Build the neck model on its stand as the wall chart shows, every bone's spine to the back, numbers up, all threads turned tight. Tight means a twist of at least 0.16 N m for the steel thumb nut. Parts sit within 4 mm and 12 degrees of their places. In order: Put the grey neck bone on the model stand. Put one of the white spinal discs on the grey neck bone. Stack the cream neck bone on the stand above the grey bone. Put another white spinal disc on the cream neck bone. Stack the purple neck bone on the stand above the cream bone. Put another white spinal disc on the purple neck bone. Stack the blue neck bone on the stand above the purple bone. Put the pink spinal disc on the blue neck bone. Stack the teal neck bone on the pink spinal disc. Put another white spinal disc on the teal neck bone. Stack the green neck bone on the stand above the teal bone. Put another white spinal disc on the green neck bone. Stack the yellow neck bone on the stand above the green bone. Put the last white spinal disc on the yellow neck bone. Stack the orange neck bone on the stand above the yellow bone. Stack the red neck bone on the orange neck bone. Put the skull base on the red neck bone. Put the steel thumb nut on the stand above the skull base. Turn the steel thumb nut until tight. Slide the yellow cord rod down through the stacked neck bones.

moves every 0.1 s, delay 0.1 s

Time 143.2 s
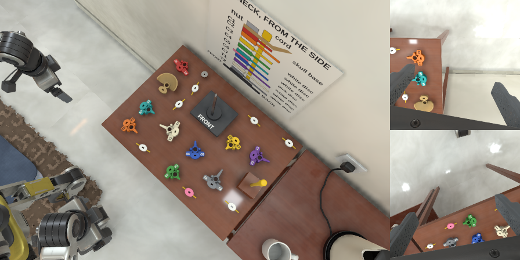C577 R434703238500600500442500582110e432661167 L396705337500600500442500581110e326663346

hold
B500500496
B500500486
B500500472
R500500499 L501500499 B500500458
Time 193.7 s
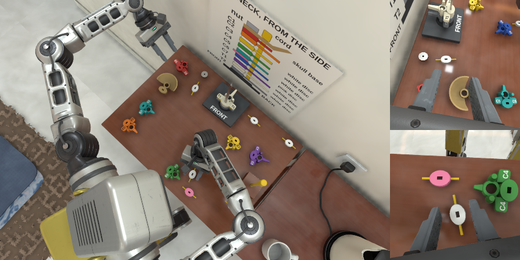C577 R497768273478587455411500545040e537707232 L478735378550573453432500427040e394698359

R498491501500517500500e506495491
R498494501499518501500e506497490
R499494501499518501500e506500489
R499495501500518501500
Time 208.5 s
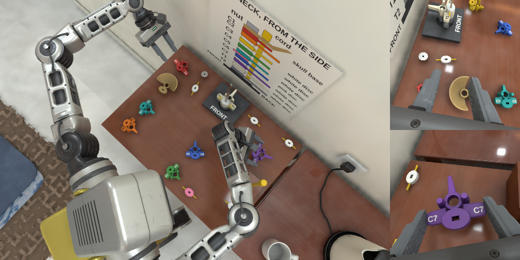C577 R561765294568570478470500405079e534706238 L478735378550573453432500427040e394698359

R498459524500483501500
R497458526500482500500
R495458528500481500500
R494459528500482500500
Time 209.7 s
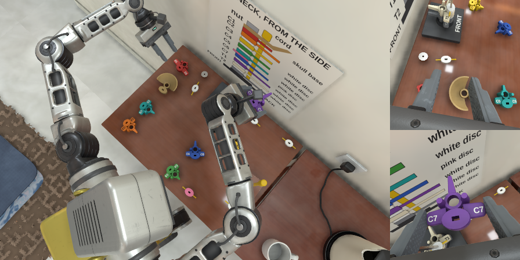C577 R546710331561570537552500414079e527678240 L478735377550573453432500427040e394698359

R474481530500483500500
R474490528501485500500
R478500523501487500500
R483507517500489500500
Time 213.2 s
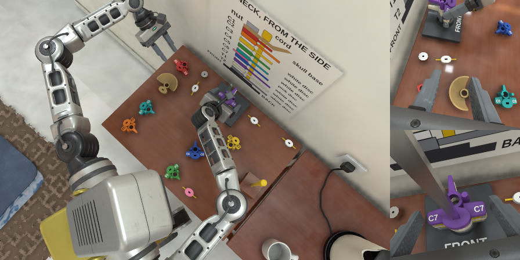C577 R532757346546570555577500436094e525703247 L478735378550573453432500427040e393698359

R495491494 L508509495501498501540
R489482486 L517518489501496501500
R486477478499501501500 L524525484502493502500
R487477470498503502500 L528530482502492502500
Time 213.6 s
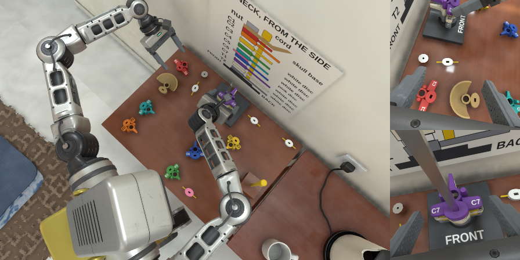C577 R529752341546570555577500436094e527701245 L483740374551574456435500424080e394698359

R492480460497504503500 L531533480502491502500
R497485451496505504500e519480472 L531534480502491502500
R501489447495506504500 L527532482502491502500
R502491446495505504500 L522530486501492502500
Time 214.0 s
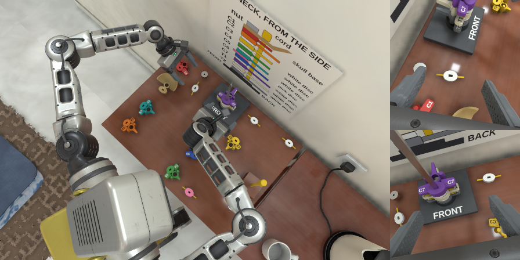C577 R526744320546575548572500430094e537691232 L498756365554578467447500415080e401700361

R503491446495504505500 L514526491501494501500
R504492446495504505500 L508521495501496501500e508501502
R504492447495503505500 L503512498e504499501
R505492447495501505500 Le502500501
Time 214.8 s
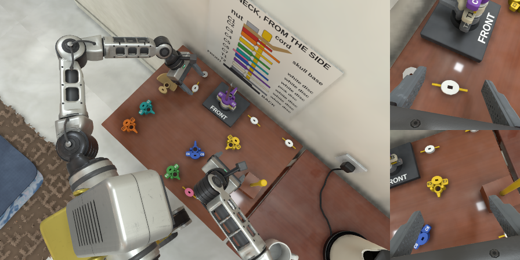C577 R532736274538585536569500427094e547686192 L502765363554579471452500412080e405701362

R526495454498498502500e492504437
R530497457499498501500e487507438
R533498459501498499500e482512440
R535499460502498498500e477513444
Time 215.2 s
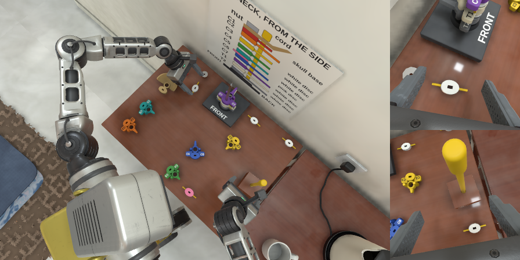C577 R545734255536586537571500429094e542689165 L502765363554579471452500412080e405701362

R536501461502498497500
R537501463504498496500
R536500464505498495500
R535500465505498494500
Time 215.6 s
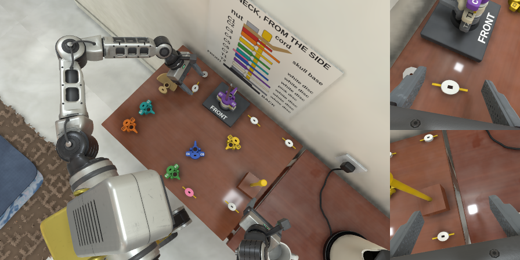C577 R561735238539581543573501432094e530696144 L502765363554579471452500412080e405701362

R531500469505499494500
R527501473505499495500
R521501479504499496500
R516501485503500497500
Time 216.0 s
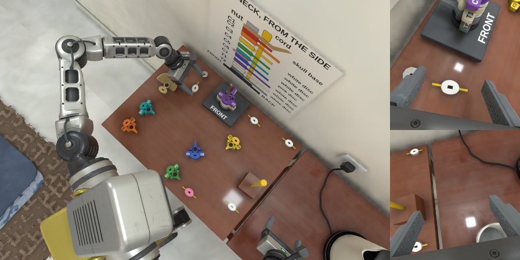C577 R573735227544575550575500434094e519700134 L502765363554579471452500412080e405701362

R509500492502500498500
hold
hold
hold
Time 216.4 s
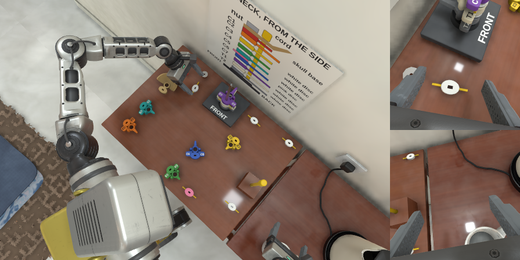C577 R575735225545573551575500434094e518701132 L502765363554579471452500412080e405701362

L500512500500499500500
L500524501
L499527501
L500522500e507503501
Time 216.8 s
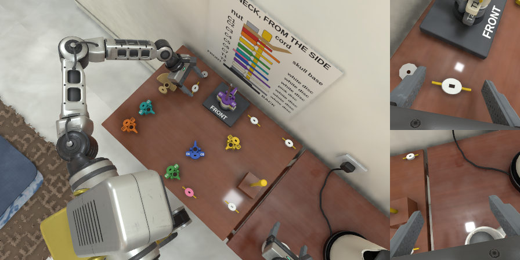C577 R575735225545573551575500434094e518701132 L502772363554579471453500412080e406703362

L500515499
L500509500
hold
hold
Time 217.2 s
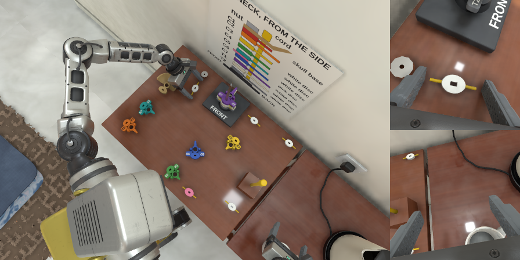C577 R575735225545573551575500434094e518701132 L502778363554579471453500412080e408704362

hold
L500500500500500500471
hold
hold
hold
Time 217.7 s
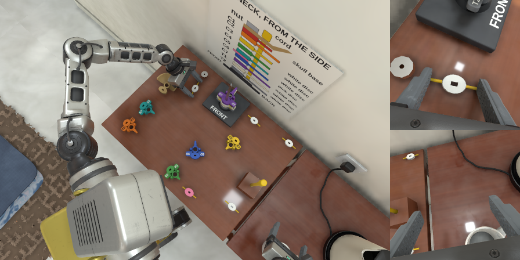C577 R575735225545573551575500434094e518701133 L502778363554579471453500412064e408704362

L500495500
L500487500
L500479499500501500500
L500473495500504500500
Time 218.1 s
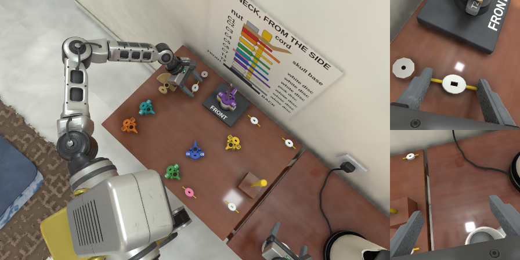C577 R575735225545573551575500434094e518701133 L502774363554579471453500412064e407703362

L501474485500508500500
L502481468500511500500
L503490456500514500500
L503496450500515500500
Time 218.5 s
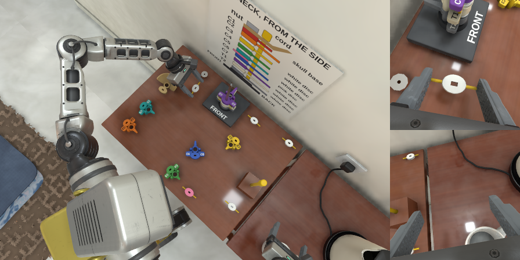C577 R575735225545573551575500434094e518701133 L502765355551579466444500417064e406701362

L502500450499515500500e514497500
L502501454499514500500
L502501461500512500500
L502504468500510500500
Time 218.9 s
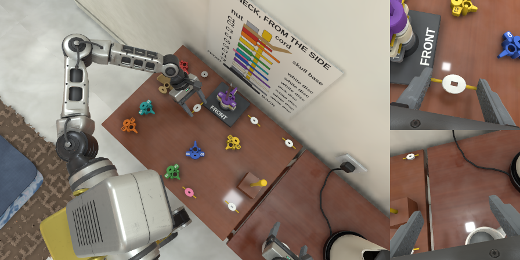C577 R575735225545573551575500434094e518700133 L504764332541579454426500433064e413700363

L501506477500508500500
L500509486500506500500
L500508494
L500504498499501500500
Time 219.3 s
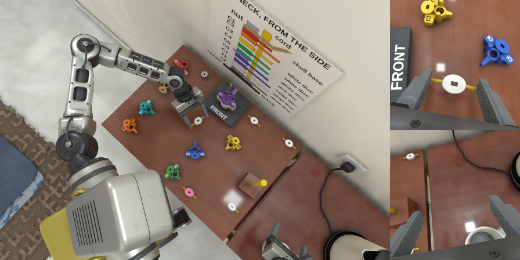C577 R575735225545573551575500434094e518700132 L504767323536579450419500442064e417701363

hold
hold
L500507501
L500514501501500500500
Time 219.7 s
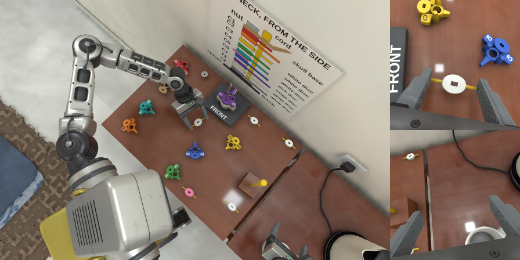C577 R575735225545573551575500434094e518700132 L504768323536578449419500442064e417702363

L500518500
L500519500
L499516500
L500510501500500500516e504500500
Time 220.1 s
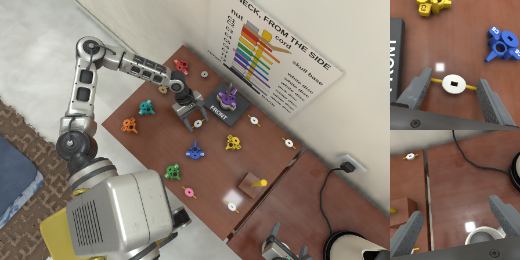C577 R575735225545573551575500434094e518700132 L504776323536579450419500442064e419705363

L500505501
hold
hold
hold
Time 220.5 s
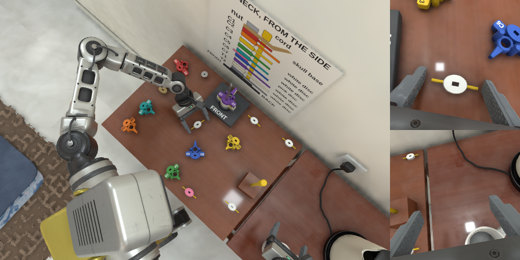C577 R575735225545573551575500434094e518700132 L504778324536579450418500442080e420704363

hold
R489501507499498501486 L500489500
R478503516497495503500 L500476500
R469504523496493503500 L499467502
R464505527496492503500 L497464506499499500500
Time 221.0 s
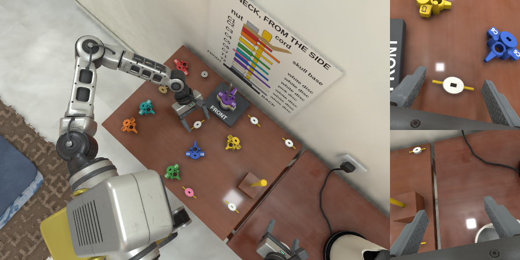C577 R567736231540576551579500438080e521700135 L504769324536579450419500442080e417701363

R460505531495490504500 L491466518499497499500
R458506534494489504500e526491525 L486470531499496499500
R457506536495488503500e528490531 L483476538498496499500
R458506536495487503500e528488534 L482479541498496499500
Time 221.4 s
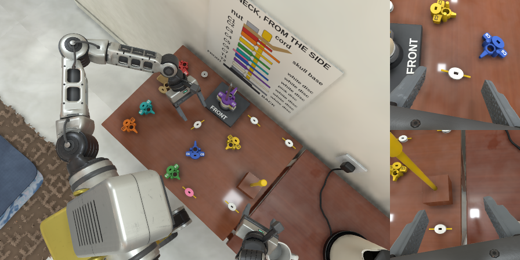C577 R549738245528582550588499452080e531697145 L498755336540577451422500438080e406699362

R459508537495486503500 L481480541498496499500
R461508539496484502500 L481480541499496499500
R463508542497483502500 L481480541499497499500
R465508543498483501500 L481480541499497499500
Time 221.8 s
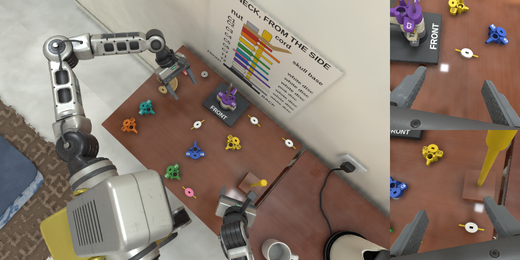C577 R533741260515586549596500471080e541693160 L491748352544576452425501433080e398699360

R469510545499482500500e516498554 L481481540499496499500
R472510546501481500500e511500551 L482482538499496499500
R476511547502481501500e507504548 L485484533499497499500
R479512547503482501500 L488487528499497500500
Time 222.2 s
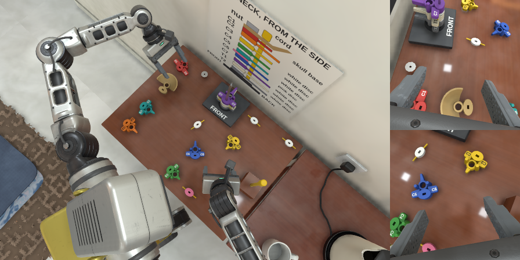C577 R519746279501586550600500498080e548693183 L482739369548574453429501429080e393699359

R482512547505482500500 L490490522499497500500
R483512547506482501500 L492492517
R485513546507483502500 L496496509
R486515546508483502500 L500499503
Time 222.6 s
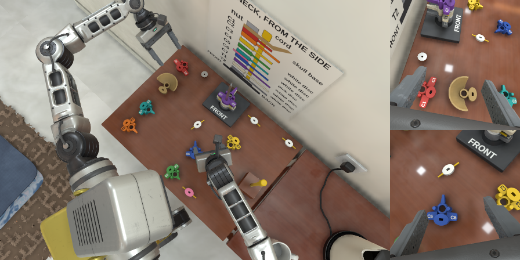C577 R510752303483582555596501528080e548700207 L478735378550573453431500427080e394698359

R486516544509484502500 L500500500
R487516541509485503500
R490516535508486504500
R493516528507489503500
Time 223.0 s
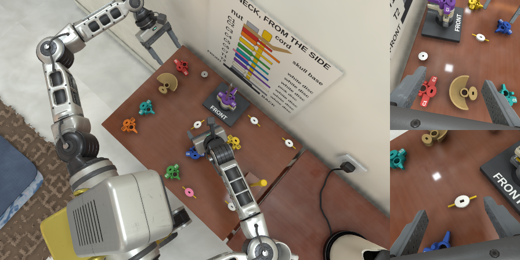C577 R504758319468575558588501548080e544709217 L478735378549573453431500427080e394698359

R495515519506492502500
R497513511505494502500
R500508504503496502500
R501503501
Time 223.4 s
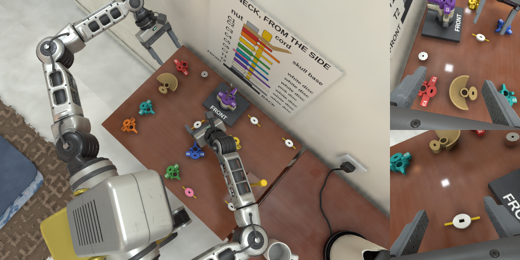C577 R502765326458570558581500558080e540719224 L478735378549573453431500427080e394698359

hold
hold
R501512500
R501524500
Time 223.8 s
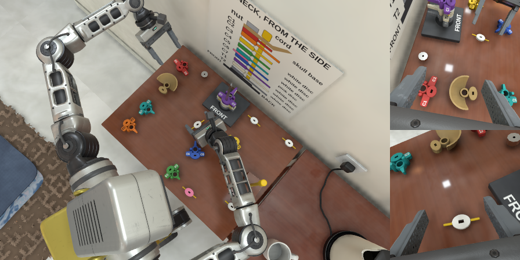C577 R502765326458569559581500559080e540720224 L478735378549573453431500427080e394698359

R500526500
R500521500
R500515500
R500510500
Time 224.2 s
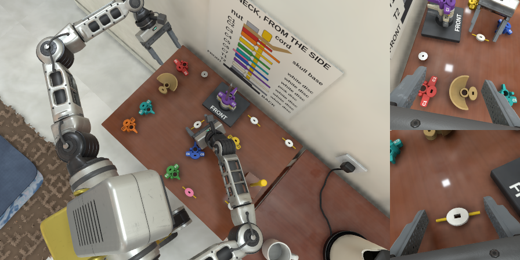C577 R502776326458569559581500559080e538726224 L478735378549573453431500427080e394698359

hold
R500501500
R500500500500500499471
hold
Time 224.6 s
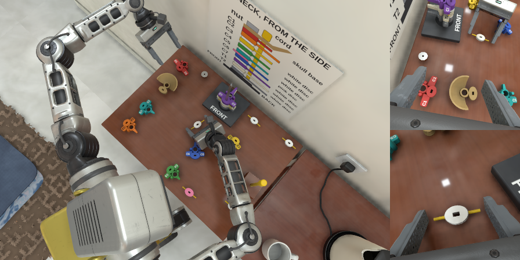C577 R502777326458569559581500558080e537727224 L478735378549573453431500427080e394698359

hold
hold
R500498500
R500490500
R501481500500501500500
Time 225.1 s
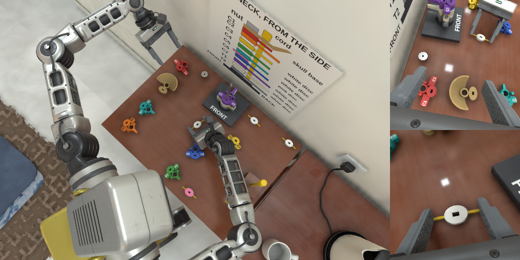C577 R502777326458569559581500559064e537727224 L478735378549573453431500427080e394698359

R502475501499504500500e507479500
R504471502498508500500
R509468505498512499500
R513467507498516499500
